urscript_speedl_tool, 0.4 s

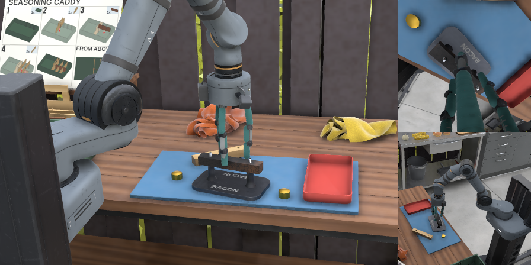R 48 580 1290, 0 100 0, 44 0 90, 60. Camera 674, -2 37 93, 100 5 0

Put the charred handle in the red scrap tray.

speedl(in_tool([0.000, 0.002, 0.027, 0.00, 0.00, 0.00]), a=5)
rq_move(136)
